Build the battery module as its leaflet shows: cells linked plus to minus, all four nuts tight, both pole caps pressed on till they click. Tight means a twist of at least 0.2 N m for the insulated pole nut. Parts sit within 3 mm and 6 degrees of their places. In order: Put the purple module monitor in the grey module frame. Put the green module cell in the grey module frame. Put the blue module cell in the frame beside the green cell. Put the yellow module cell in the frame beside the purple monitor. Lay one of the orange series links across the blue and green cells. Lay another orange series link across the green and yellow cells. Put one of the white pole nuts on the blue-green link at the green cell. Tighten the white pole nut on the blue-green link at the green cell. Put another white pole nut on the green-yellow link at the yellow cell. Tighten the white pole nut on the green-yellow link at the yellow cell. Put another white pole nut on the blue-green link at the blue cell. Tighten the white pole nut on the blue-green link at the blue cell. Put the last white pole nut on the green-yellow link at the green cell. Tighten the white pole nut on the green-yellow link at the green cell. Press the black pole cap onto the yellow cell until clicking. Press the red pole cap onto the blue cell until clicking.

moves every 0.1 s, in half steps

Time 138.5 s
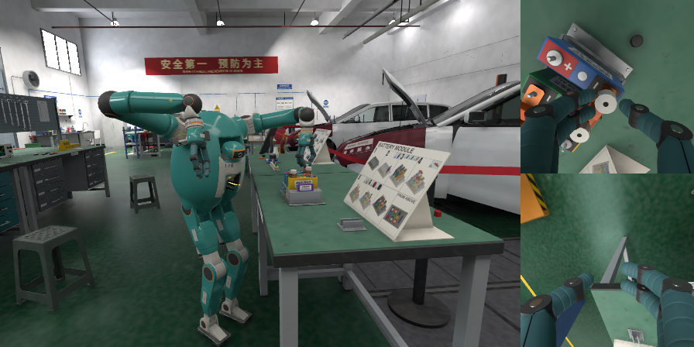C511 R450545479513595471511527595032t500475646i512524647m488524647e369486509 L557558596500600499571500570025t500522645i512479647m488480646e559499671

L498500501501400502500i500505500m500504500
L500500500501482502500t500497499i500503499
L502500499500570500500t500492497i500505498m500505498
L502500499499608498500t500489496i500508497m500507498
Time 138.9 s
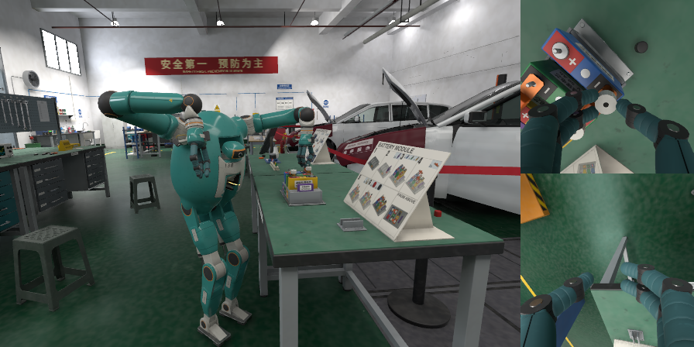C511 R450545479513595471511527595032t500475646i512524647m488524647e369486509 L557558596500600500575500566019t500518645i512482646m488483646e558499671

L501500497499616498500
L501500497499616498500t500490496i500509497m500507498e501502497
L501500497498616501500
L501500497498616501500i500510497m500508498
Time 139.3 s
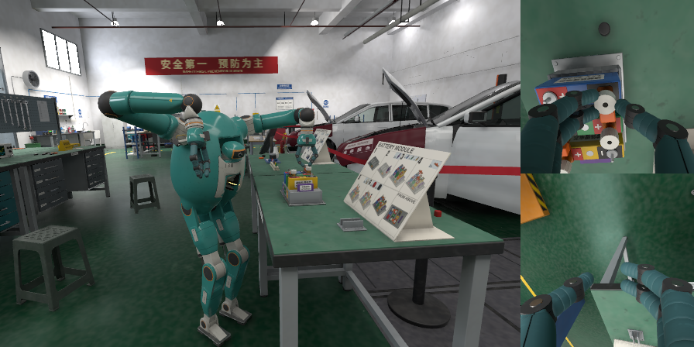C511 R450545479513595471511527595032t500475646i512524647m488524647e369486509 L557558596500600500599500483017t500517645i512482646m488484646e559500670

L501500497499616498500
L501500497499616498500t500491497
L501500497499618498500e501502497
L501500497499618498500m500507497
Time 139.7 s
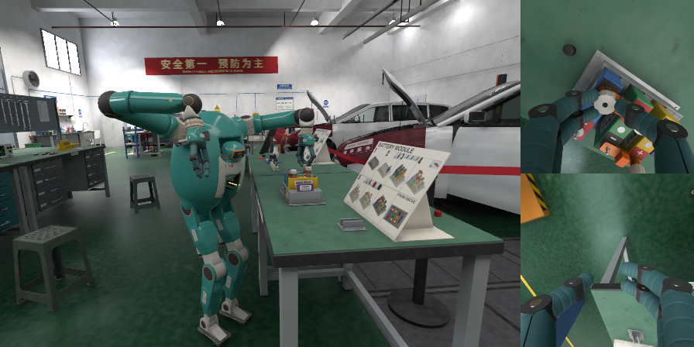C511 R450545479513595471511527595032t500475646i512524647m488524647e369486509 L556558595500600500549500413017t500517645i512482646m488483646e559502670

L499500498497616499500t500492497i500509497
L499500498497616499500
L499500498499618498500t500493498m500507498
L499500498499618498500e499502498
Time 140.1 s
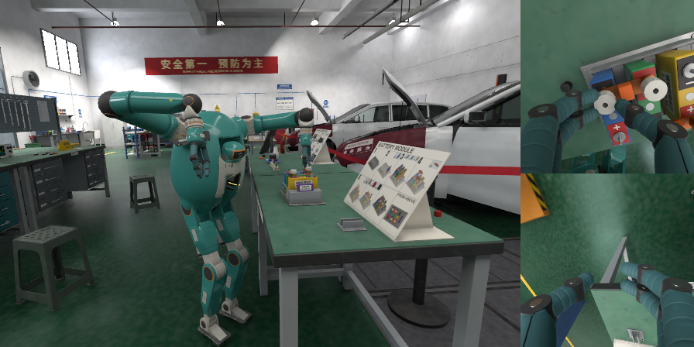C511 R450545479513595471511527595032t500475646i512524647m488524647e369486509 L556558595500600500464500407018t500517645i512482646m488483646e559503670

L500500500498616501500t500492497
L500500500498616501500
L500500500499618498500
L500500500499618498500t500493497i500507498m500505498
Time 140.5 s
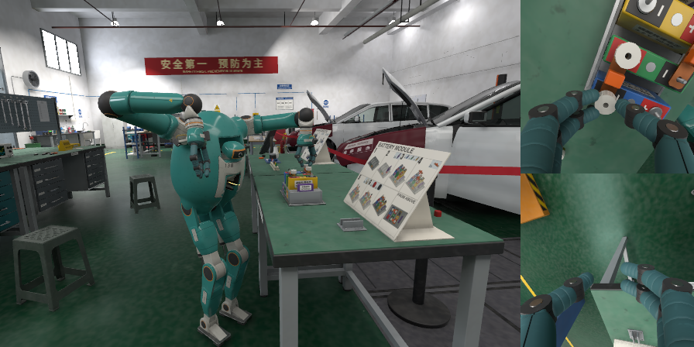C511 R450545479513595471511527595032t500475646i512524647m488524647e369486509 L556558596500600500405500469018t500518645i512483646m488484646e559505670

L500500500498616501500e501500502
L500500500498616501500
L500500500499618498500t500492497
L500500500499618498500
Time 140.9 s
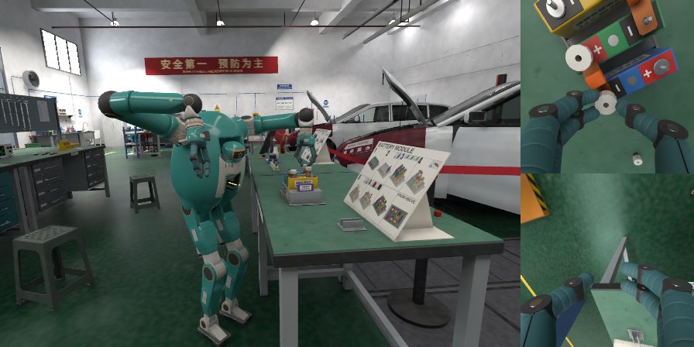C511 R450545479513595471511527595032t500475646i512524647m488524647e369486509 L556559596501600500416501554018t500518645i512483646m488484646e559505670

L500500500500618500500t500493498i500506499
L500500500498616501500t500498499i500502499m500502499
L500500500498608501500t500501500i500499500m500499500e499500503
L500500500500568500500t500502500i500498500m500498500
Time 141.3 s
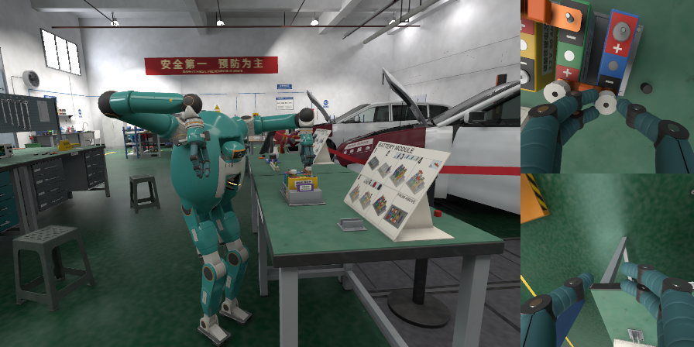C511 R450545479513595471511528595032t500475646i512524647m488524647e369486509 L556558596500600499481501598020t500520645i512482646m488483646e560507671

L500498500500524500500t500503500i500497500m500497500
L500500500
L500500500500500500500m500498500
L500500500500492500500m500498500
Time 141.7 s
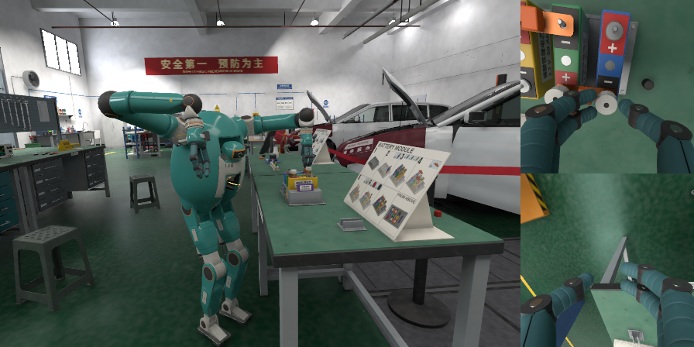C511 R450545479513595471511527595032t500475646i512524647m488524647e369486509 L556558596500600500485500599025t500522645i512479646m488481646e559506671

L500500500500452500500i500499500
L497498499502408499500t500501500i500499500m500498501
L497498499502386499500
L499500498501384502500
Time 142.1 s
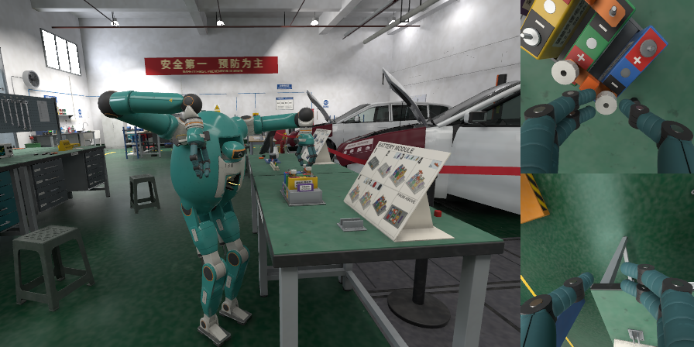C511 R450545479513595471511527595032t500475646i512524647m488524647e369486509 L556558596500600500425500567027t500523645i512479646m488478647e559506670

L499500498501384502500
L499500498500384500500
L499500498500382500500e500488500
L501500497501384502500
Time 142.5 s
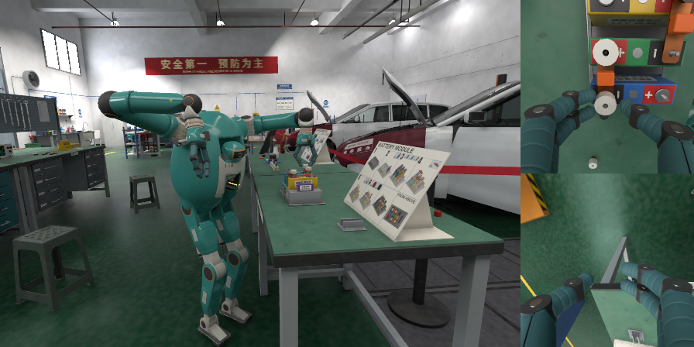C511 R450545479513595471511527595032t500475646i512524647m488524647e369486509 L556558596500600499401500484028t500523645i512478646m488478647e559505670

L501500497501384502500
L501500497502384499500
L502500499502384499500
L502500499500384500500
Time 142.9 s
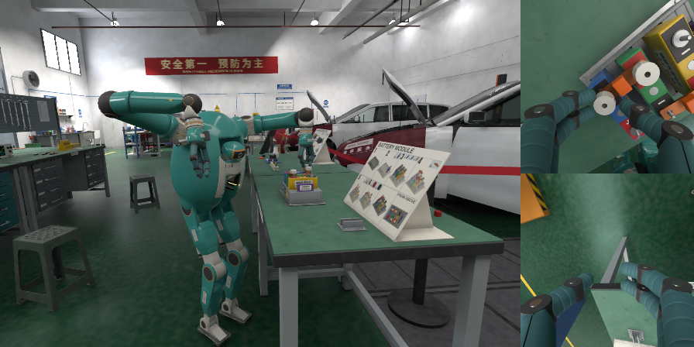C511 R450545479513595471511527595032t500475646i512524647m488524647e369486509 L556558595500600500449500414028t500523645i512478646m488478647e559504670

L502500499501384502500
L503500501501384502500e497488499
L503500501500382500500
L503498501500382500500
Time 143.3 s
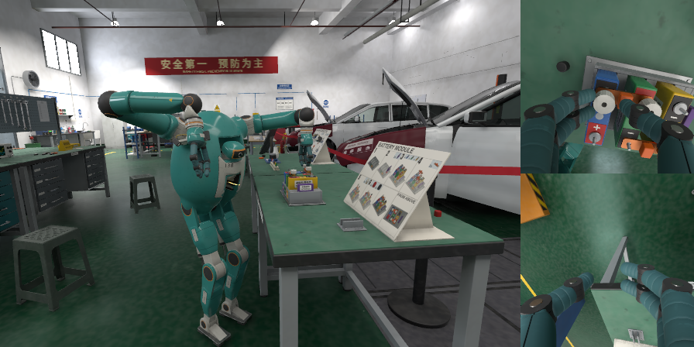C511 R450545479513595471511527595032t500475646i512524647m488524647e369486509 L556558595500600499535499406028t500523645i512478646m488478647e559502670

L503502501501382502500
L503500501503384501500
L501500502503384501500
L501500502500384500500
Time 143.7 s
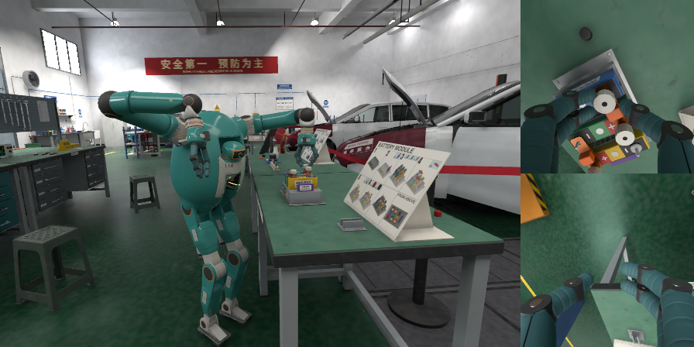C511 R450545479513595471511527595032t500475646i512524647m488524647e369486509 L557558595500600500595500468028t500523645i512478646m488478647e559501670

L499500503500382500500
L499500503501382502500e499486503
L499502503501384502500
L499500503501384502500t500496500i500504500m500505500
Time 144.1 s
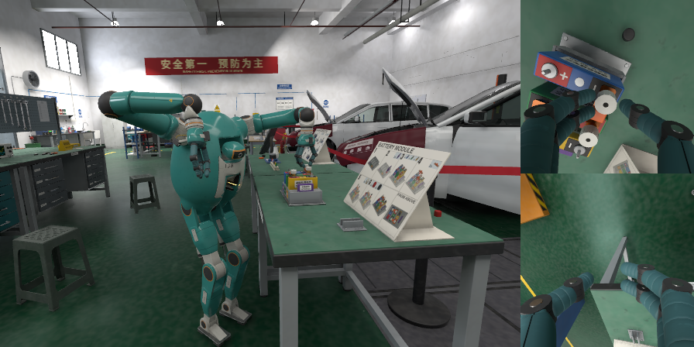C511 R450545479513595471511527595032t500475646i512524647m488524647e369486509 L557559596500600499585500553028t500523645i512478646m488478647e559499671

L498500501503384501500i500505500
L498500501502400499500t500496500
L500500500500482500500m500503499
L502500499498570501500t500492497i500505498m500506498
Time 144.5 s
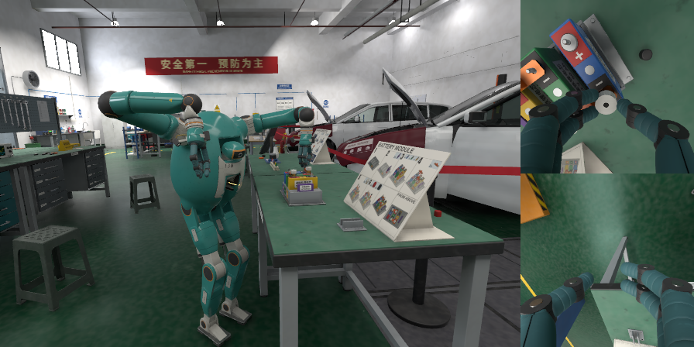C511 R450545479513595471511527595032t500475646i512524647m488524647e369486509 L556558596500600500560500580020t500520645i512482647m488483647e559498671

L502500499500608500500t500490496i500507497m500507497
L502500499499616498500t500491497m500506498e499502498
L501500497497616499500t500491497i500508497m500507498
L501500497499616498500t500490497i500509497m500508498
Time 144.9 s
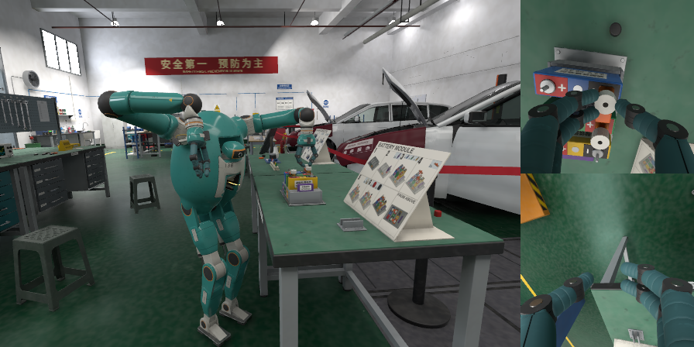C511 R450545479513595471511527595032t500475646i512524647m488524647e369486509 L557559596500600499600500506018t500518645i512482646m488484646e559499671

L501500497500616500500i500510497
L501498497500616500500
L501500497499618498500t500491497i500509498
L499500498497618499500t500493497m500507497e502502499
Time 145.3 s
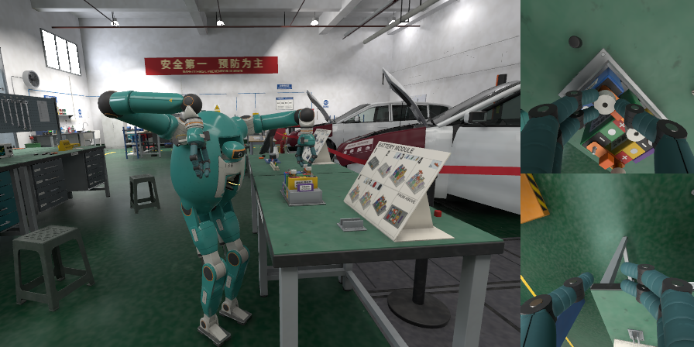C511 R450545479513595471511527595032t500475646i512524647m488524647e369486509 L556559595500600500567500426017t500517645i512482647m488483647e559502670

L499500498497616499500t500494498i500507498m500506498
L499500498499616498500t500495498i500506498
L499500498499618498500m500505499
L499500498498618501500t500495498
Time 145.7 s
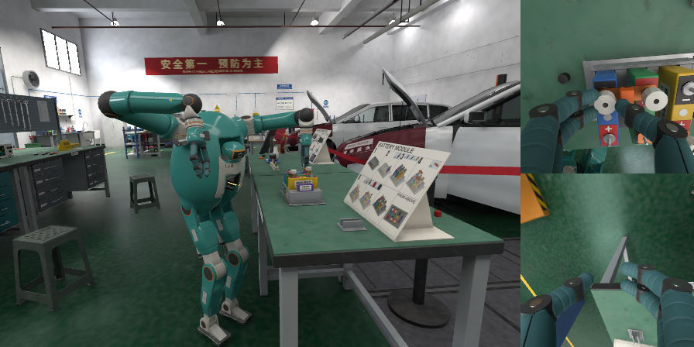C511 R450545479513595471511527595032t500475646i512524647m488524647e369486509 L556559595500600500485500401018t500518645i512482647m488483647e559503670

L499500498498616501500e498502501
L499500498499616498500
L499500498497618499500
L498500501498616501500
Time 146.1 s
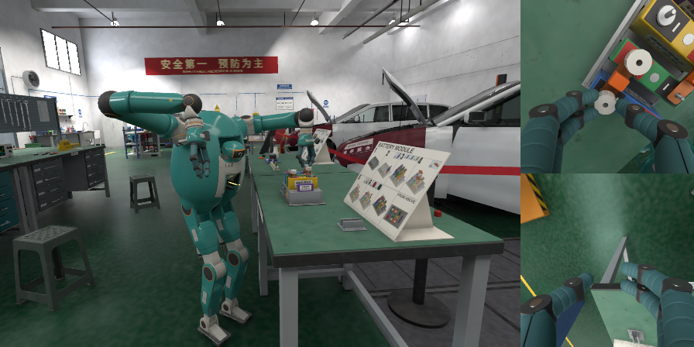C511 R450545479513595471511527595032t500475646i512524647m488524647e369486509 L556559596500600500414500449018t500518645i512482647m488483647e559504670

L500500500497616499500t500495498
L500500500499618498500
L498500501499618498500e500500500
L498500501500618500500
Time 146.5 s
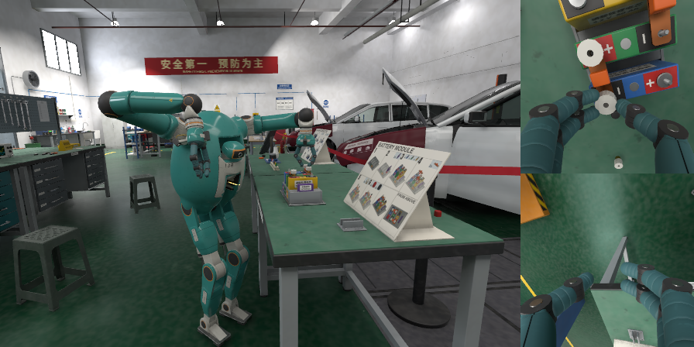C511 R450545479513595471511527595032t500475646i512524647m488524647e369486509 L556559596501600500406501534018t500518645i512483646m488484647e559505670

L500500500500618500500
L500500500498616501500t500495499i500504499m500503499
L500500500498616501500t500498500i500501500m500501500
L500500500500600500500t500501500i500499500m500499500
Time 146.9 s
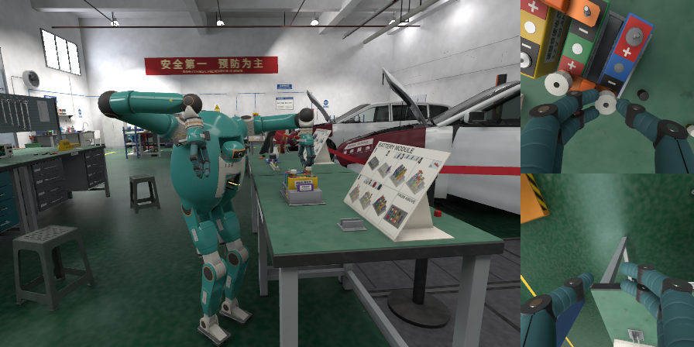C511 R450545479513595471511527595032t500475646i512524647m488524647e369486509 L556559596500600499465501594019t500519646i512482647m488483647e559507671

L500498500500520500500t500502500i500498500m500498500e500494500
L497498499500432500500t500503500i500497500m500496500
L497498499500390500500i500497500
L497500499503384501500
